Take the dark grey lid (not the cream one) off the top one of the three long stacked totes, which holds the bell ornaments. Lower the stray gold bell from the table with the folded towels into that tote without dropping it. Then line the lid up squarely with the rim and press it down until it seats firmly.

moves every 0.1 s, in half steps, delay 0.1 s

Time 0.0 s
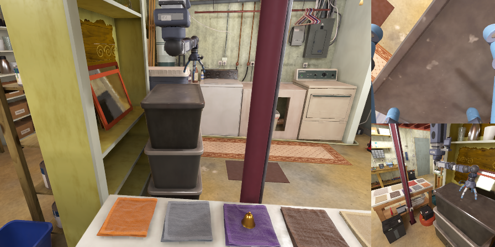C521 R519553710500600500400500509150t500414647i586500647m500586647r414500647e503498646

hold
Ri503500499r497500499
Ri511500495r489500495
Ri517500491r483500491
Ri519500489r481500489
Ri514500491r486500491
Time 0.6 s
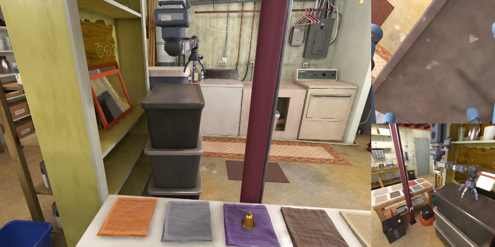C521 R519553710500600500400500509150t500414647i597500641m500586647r403500641e503498646

Ri512500491r488500491
Ri509500493r491500493
hold
Ri504500497r496500497
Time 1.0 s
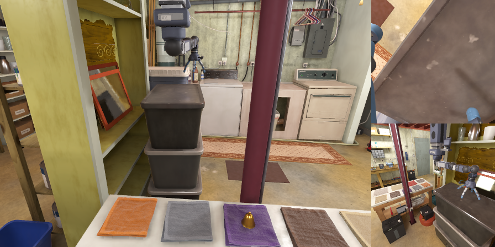C521 R519553710500600500400500509150t500414647i612500631m500586647r388500631e503498646

B500498501
B499494503
B498487505
B498481507
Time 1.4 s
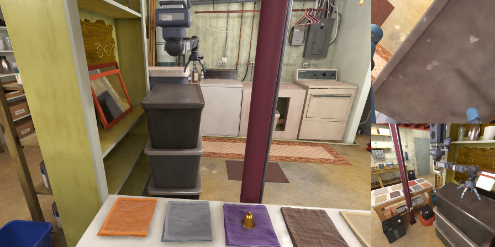C521 R519553710500600500400500508150t500414647i615500629m500586647r385500629e504498645

B498474510
B497468513
B496462515
B495458517
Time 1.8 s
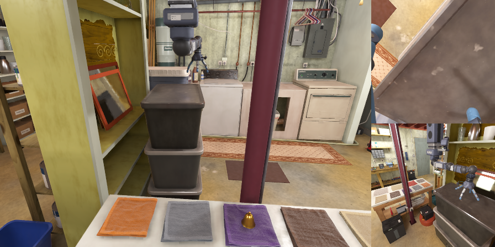C521 R527553709500600500400500505150t500414647i615500629m500586647r385500629e512498644

B495453519
B495448520
B495443522
B494440524
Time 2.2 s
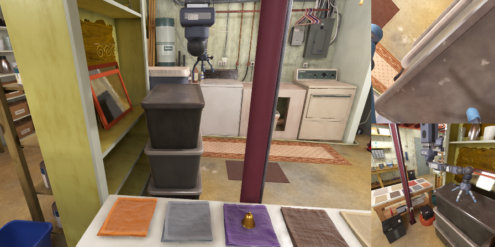C521 R539553707500600500400500499150t500414647i615500629m500586647r385500629e528498642

B494437526
B494434526
B494431527
B494429528
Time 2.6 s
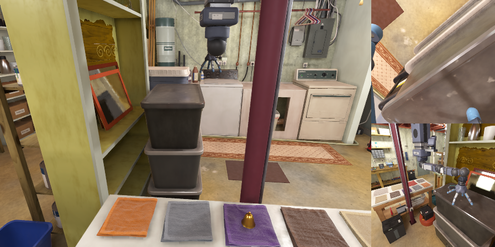C521 R556553707500600500400500491150t500414647i615500629m500586647r385500629e549498640

B493429529
B493429528
B494428528
B494428528
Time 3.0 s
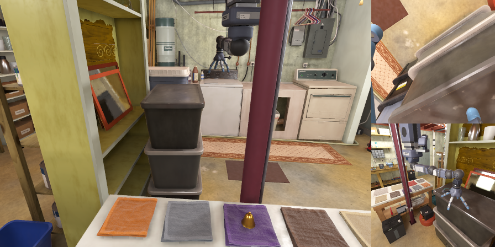C521 R574553707500600500402500482150t500414647i615500629m500586647r385500629e573498641

B494430528
B494432527
B494434526
B494437525
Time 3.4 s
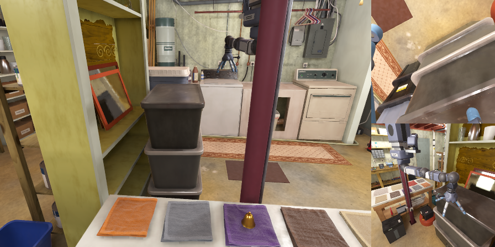C521 R594553710500600500404500473150t500414647i615500629m500586647r385500629e603498644

B494441524
B494445523
B495449521
B496453518
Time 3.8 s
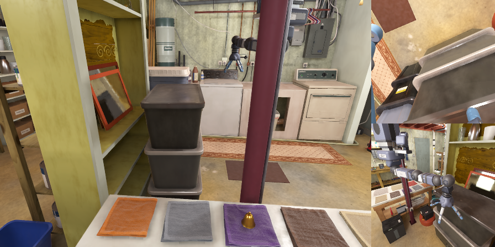C521 R607553712500600500406500467150t500414647i615500629m500586647r385500629e617498647

B496458516
B496464514
B497470512
B497475510
